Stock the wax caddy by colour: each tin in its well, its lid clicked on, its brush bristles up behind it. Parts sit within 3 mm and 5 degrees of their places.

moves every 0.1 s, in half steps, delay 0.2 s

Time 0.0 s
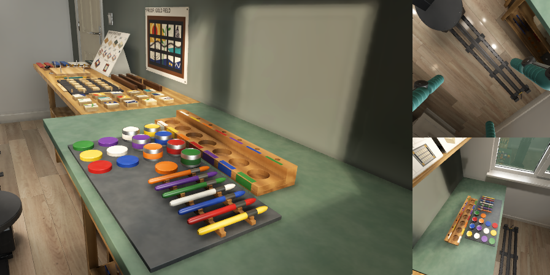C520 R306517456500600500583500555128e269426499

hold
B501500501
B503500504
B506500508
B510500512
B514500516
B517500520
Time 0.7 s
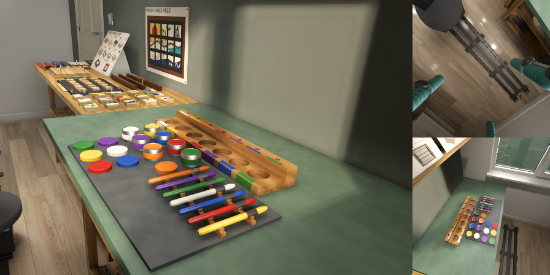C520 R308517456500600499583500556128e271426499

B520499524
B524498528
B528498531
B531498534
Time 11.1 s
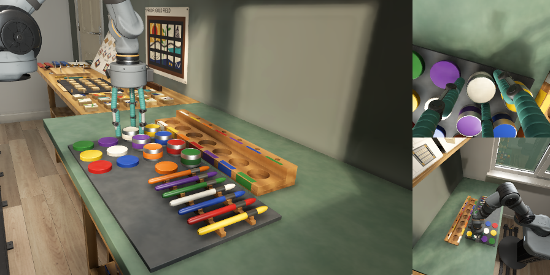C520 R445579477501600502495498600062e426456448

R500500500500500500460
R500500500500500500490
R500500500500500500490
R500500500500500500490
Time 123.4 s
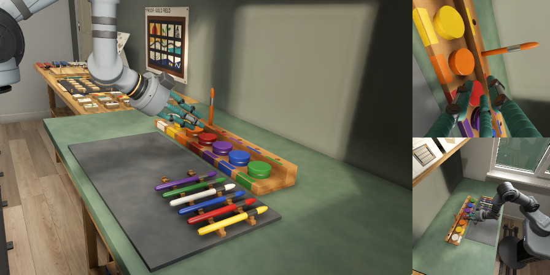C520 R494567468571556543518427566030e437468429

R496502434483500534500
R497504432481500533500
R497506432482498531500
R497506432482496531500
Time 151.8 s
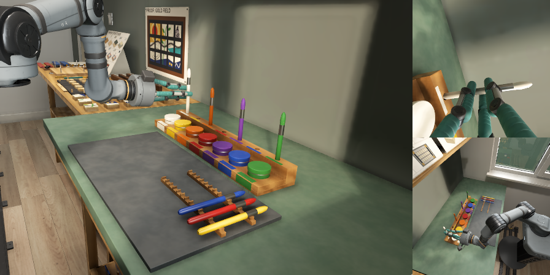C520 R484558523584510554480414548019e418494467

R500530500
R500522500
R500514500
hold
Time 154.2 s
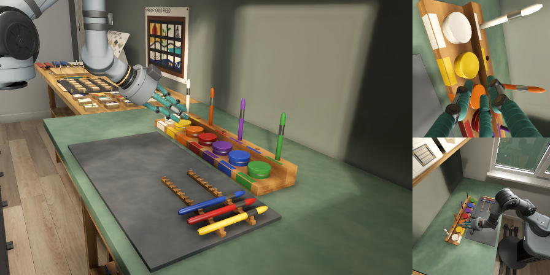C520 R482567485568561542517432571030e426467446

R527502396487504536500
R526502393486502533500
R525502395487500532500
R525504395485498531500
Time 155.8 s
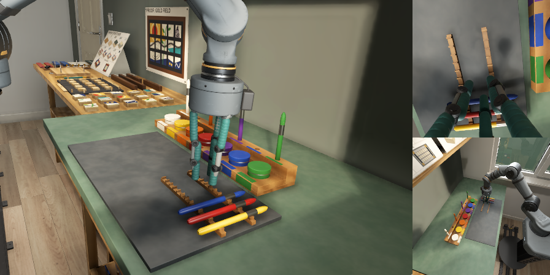C520 R502573395494600498541504591030e459463387

R505504482
hold
hold
hold
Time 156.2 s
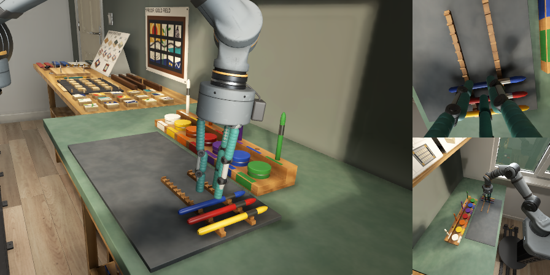C520 R504575387492600495544508589030e463467384

hold
hold
R499500502
hold
hold
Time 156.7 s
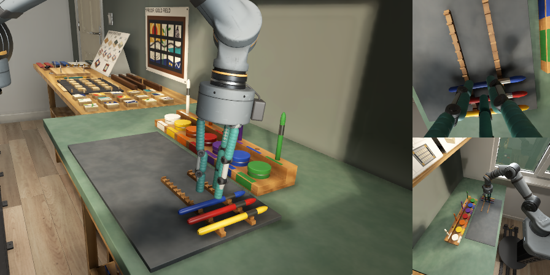C520 R504575387492600495544508589030e463467384

hold
R500506500499500502500
R500512500
R501520498
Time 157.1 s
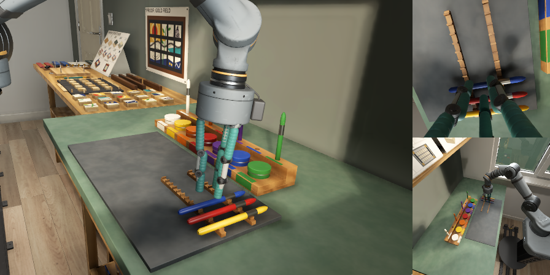C520 R504575387492600495544508589030e463466384

R501524498
R500524500
R500520500
R500512500
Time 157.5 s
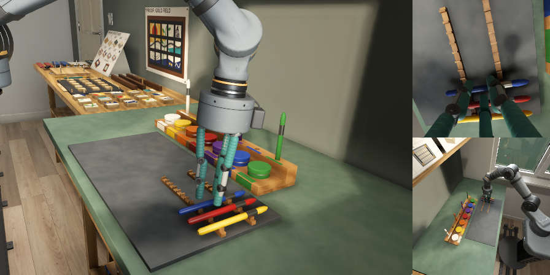C520 R504579387491599495544509589030e465469384

R500504500
hold
hold
R500500500500500500470
hold
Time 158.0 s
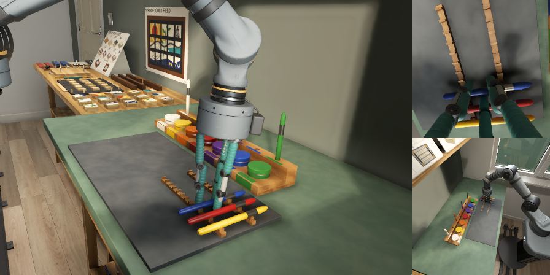C520 R504581387491599495544509589030e466470385

hold
hold
hold
hold
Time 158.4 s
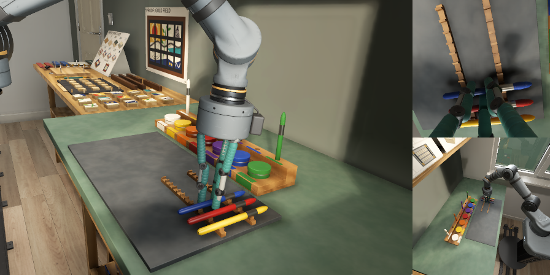C520 R504581387491599495544509589020e466470385

hold
hold
R500498500
R500486500
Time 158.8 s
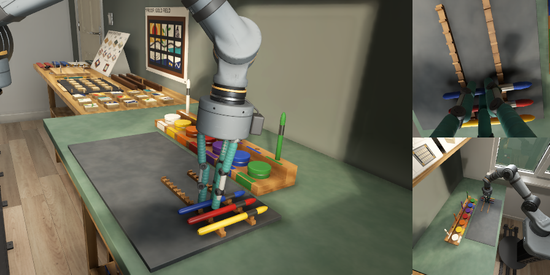C520 R504581387491599495544509589019e466470385

R502472501501500498500
R501464503502500492500
R503462504503500486500
R506466510507502476500e455456482
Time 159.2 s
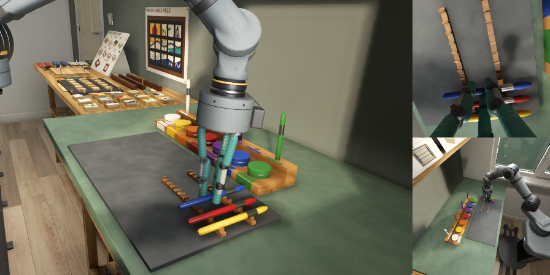C520 R504577387493600495544508589019e464468384

R509472517510502471500
R511476522511502467500
R513478530514502467500
R515476538514500467500
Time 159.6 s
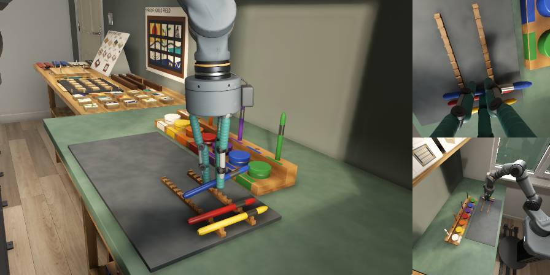C520 R506570390512599500546495589019e455459382

R517476544516500468500
R518476549518500469500
R521476556518498469500
R522476563519496470500
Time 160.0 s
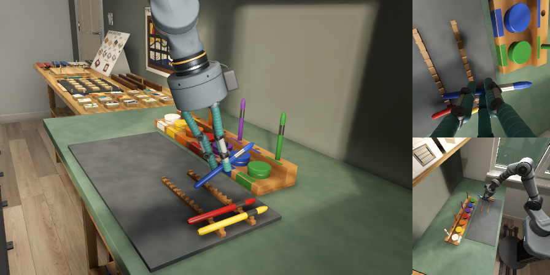C520 R509565398537593510542474587019e446453381

R523478568519496470500
R523478568521496471500
R523480568523494472500
R524482564523494472500
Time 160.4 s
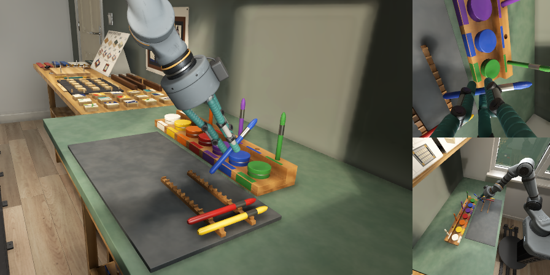C520 R514560412556579523532454583019e444452384

R526484560525496473500
R528486557525498473500
R527486554525498473500
R526488547523496472500
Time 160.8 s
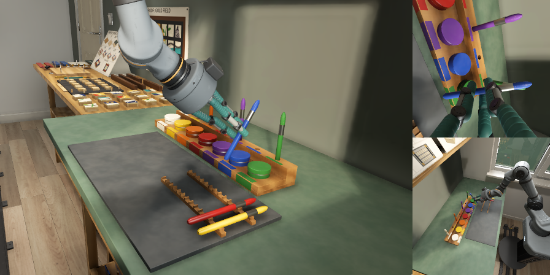C520 R520556426570561537518435574019e447456388

R527488545524496470500
R527490538524496470500
R526492535523496472500
R524494530522496473500
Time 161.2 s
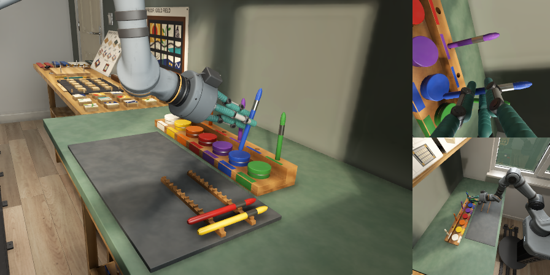C520 R526554436580537547501421561019e453467394

R524498527519496474500
R522500522514496480500
R519500515507498488500
R511500509
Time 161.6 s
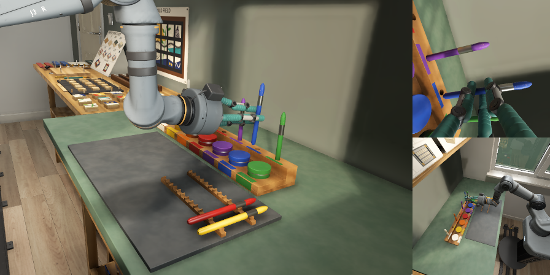C520 R532553442584514553483414549019e459484397

hold
hold
hold
R501512498
R501524498497500501500
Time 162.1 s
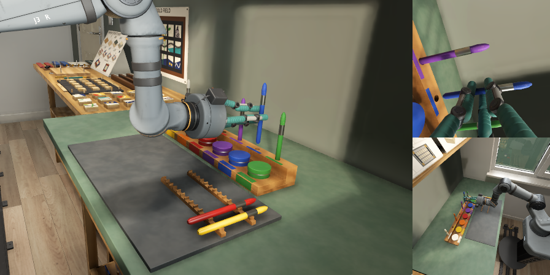C520 R534553444584510554480414547019e460488398

R501526498
R500524500
R500528500
R500534500
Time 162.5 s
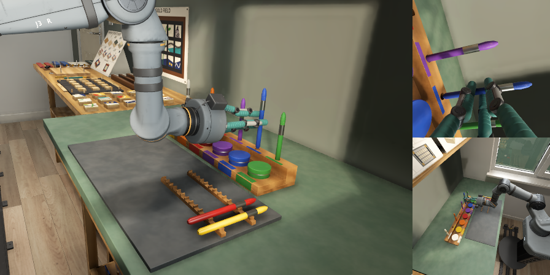C520 R534557443584511553480415548019e461491399

R500534500
R500530500
R498522499
R498514499
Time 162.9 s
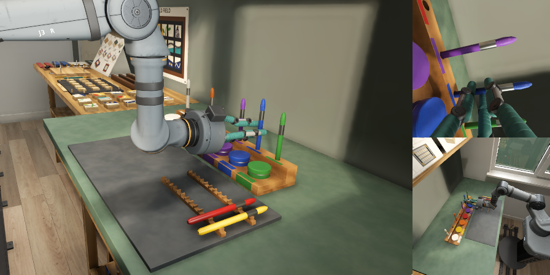C520 R534564443584511553480415548019e463498399

hold
hold
R500502500500500500511
hold
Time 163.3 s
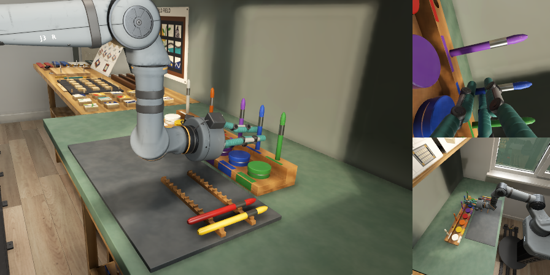C520 R534567443584511553480415548019e463501400

hold
hold
R498498499
R488498493
